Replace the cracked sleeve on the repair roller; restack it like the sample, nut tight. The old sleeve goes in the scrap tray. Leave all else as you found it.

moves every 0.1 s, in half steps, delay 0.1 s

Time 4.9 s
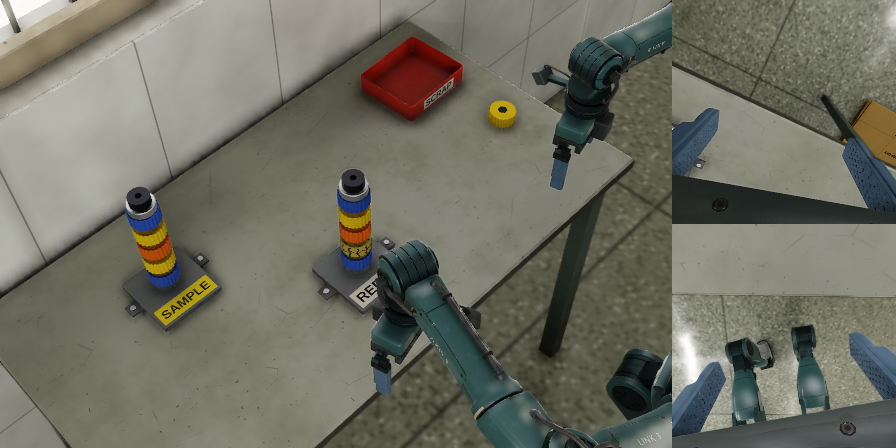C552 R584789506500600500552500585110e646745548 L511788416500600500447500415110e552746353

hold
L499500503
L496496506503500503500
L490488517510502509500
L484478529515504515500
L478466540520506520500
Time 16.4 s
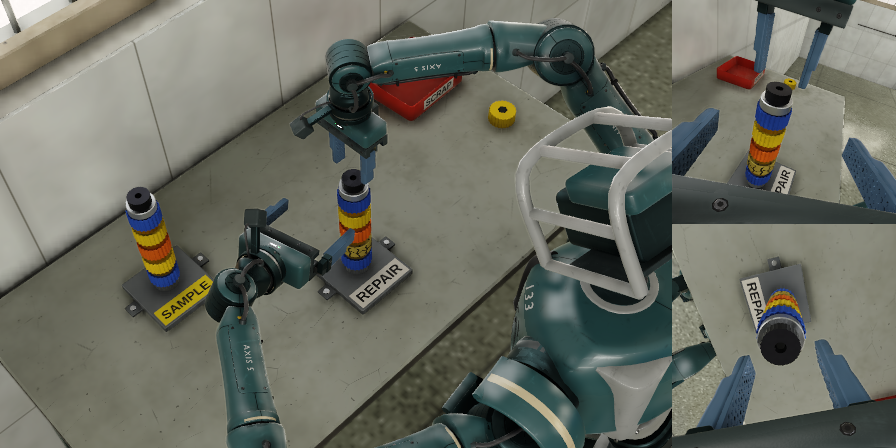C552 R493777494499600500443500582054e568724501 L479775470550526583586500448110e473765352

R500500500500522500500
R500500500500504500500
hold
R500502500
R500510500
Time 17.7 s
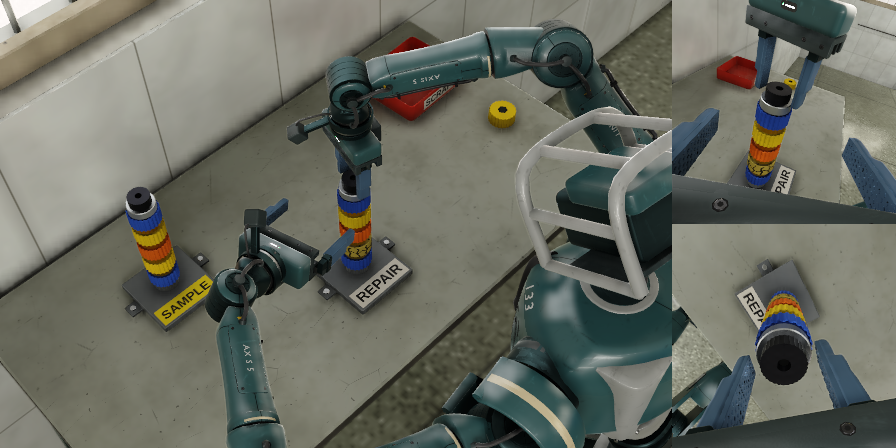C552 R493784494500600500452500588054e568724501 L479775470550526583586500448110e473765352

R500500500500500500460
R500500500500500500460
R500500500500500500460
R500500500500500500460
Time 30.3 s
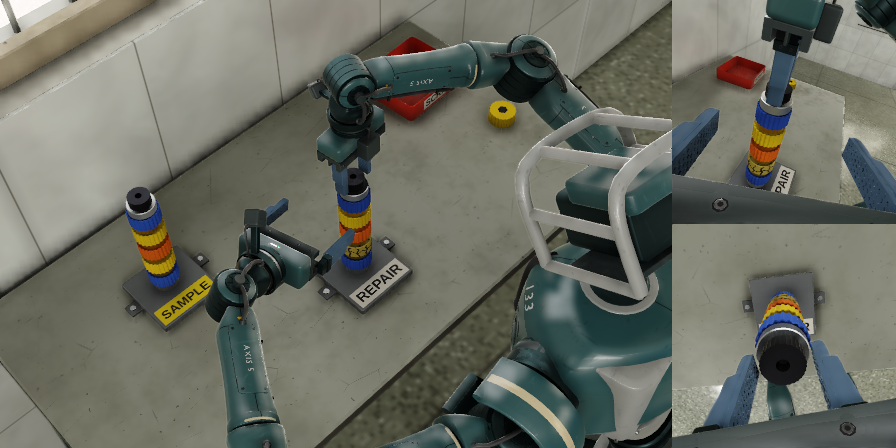C552 R493783494500600500577500563048e561748520 L479775470550526583586500448110e473765352

R500500500500608500500
R500500500500608500500
R500500500500608500500
R500500500500610500500e506480492
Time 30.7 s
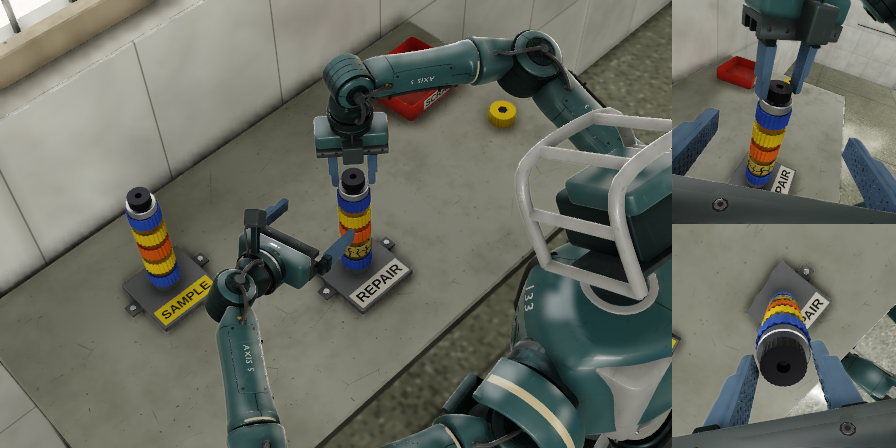C552 R493783494500600500599500486048e562745519 L479775470550526583586500448110e473765352

R500500500500608500500
R500498497500608500500
R501500498500608500500
R500500500500608500500
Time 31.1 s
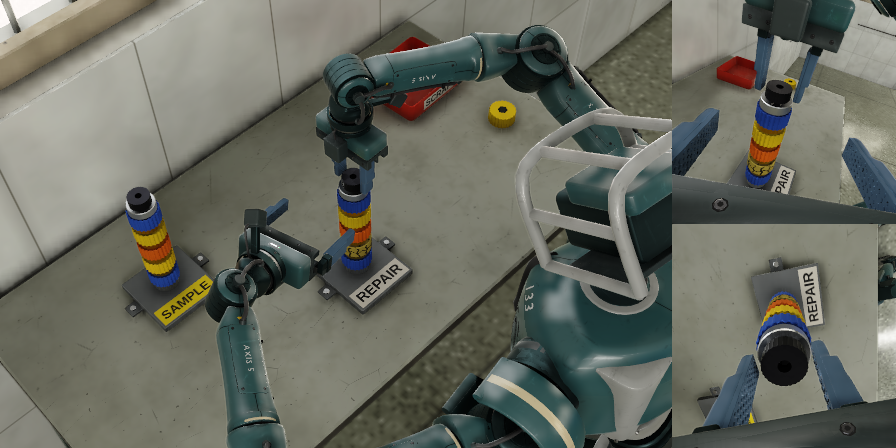C552 R493783494500600500557500418048e564741518 L479775470550526583586500448110e473765352

R500500500501610498500
R500500500501610498500e506476485
R500500500502608501500
R500500500502608501500
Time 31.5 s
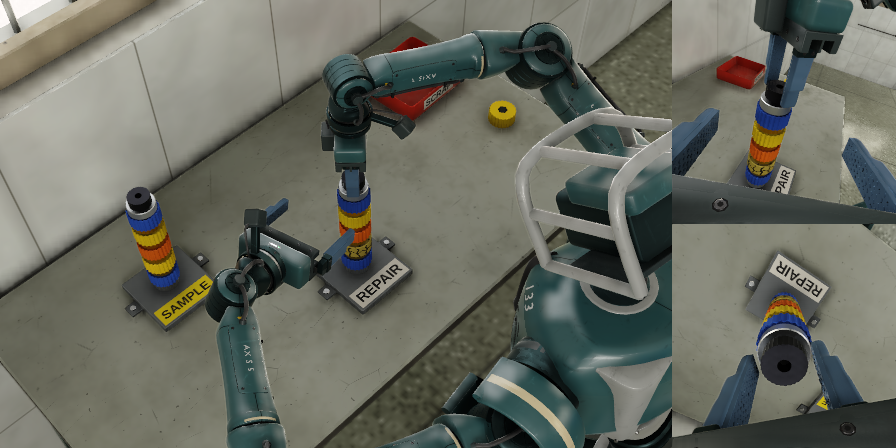C552 R493783494500600500478500402048e565736515 L479775470550526583586500448110e473765352

R500500500500608500500
R500500500500610500500
R500498500500608500500
R500500500500606500500e505478479
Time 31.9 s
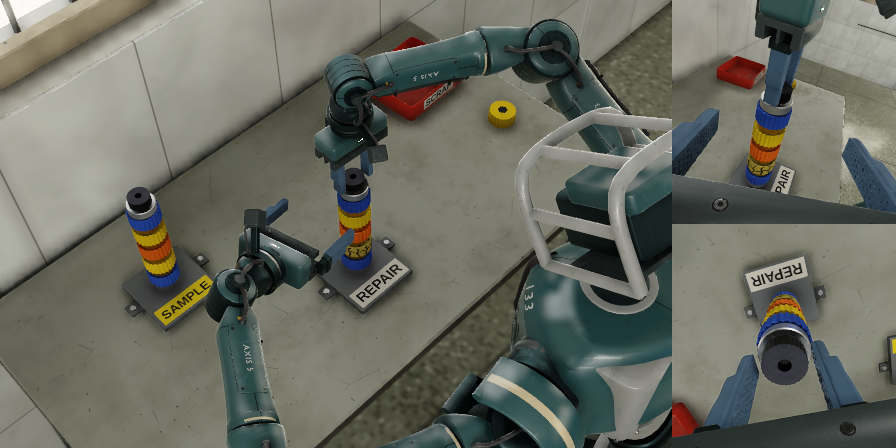C552 R493783494500600500414500450048e566733512 L479775470550526583586500448110e473765352

R500500500500608500500
R500500500500608500500
R500500500501608498500
R500500500501608498500
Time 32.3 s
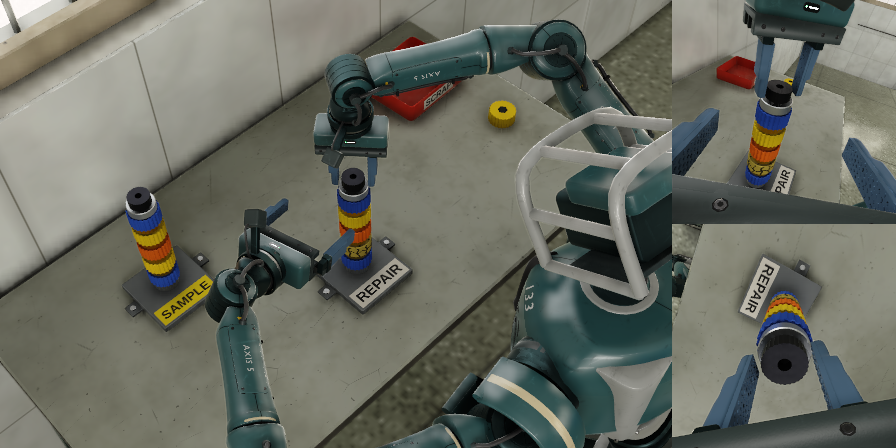C552 R493783494500600500404500528048e567728507 L479775470550526583586500448110e473765352

R500500500500600500500
R500500500500562500500
R500500500500522500500
hold
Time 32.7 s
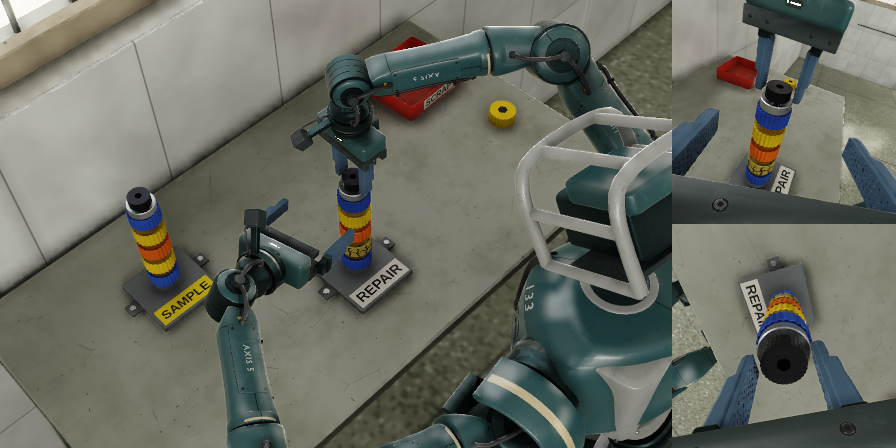C552 R493783494500600500436500577048e567726504 L479775470550526583586500448110e473765352

hold
R500498500500500500460
R500500500500500500460
R500500500500500500460
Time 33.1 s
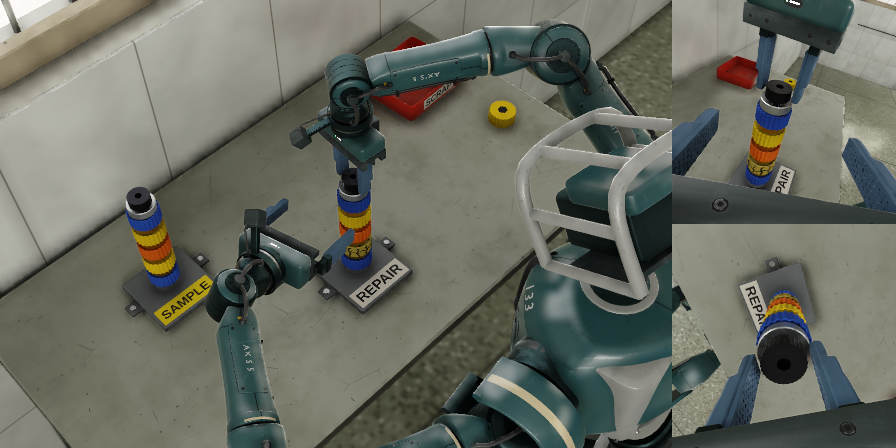C552 R493783494500600500436500577037e568726504 L479775470550526583586500448110e473765352

R500500500500500500463
hold
hold
R500500500500474500500e500500500
R500500500500432500500
